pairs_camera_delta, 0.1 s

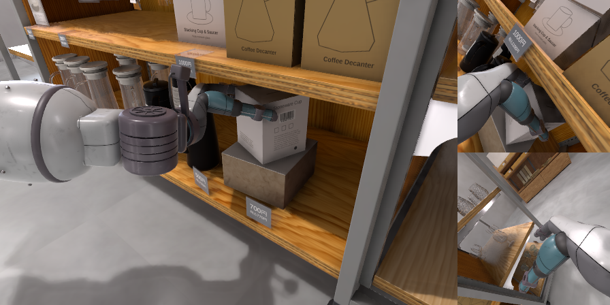R 153 2 -17, 36 -18 92, 91 29 -30, 119, tips 21 -14 152, 30 130 154, 6 130 155. L 44 -101 598, 91 -5 42, 40 45 -80, 117, tips 21 15 151, 30 -125 155, 6 -120 155. Camera 438, -6 -85 -53

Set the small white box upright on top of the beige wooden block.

R: position x=+0 y=+0 z=+0 | L: position x=+0 y=+0 z=+0 rotation rx=-0.2 ry=+0.0 rz=-0.1 grip=+1 thumb thumb_x=+0 thumb_y=+0 thumb_z=+0 index index_x=+0 index_y=-1 index_z=+0 middle middle_x=+0 middle_y=-1 middle_z=+0
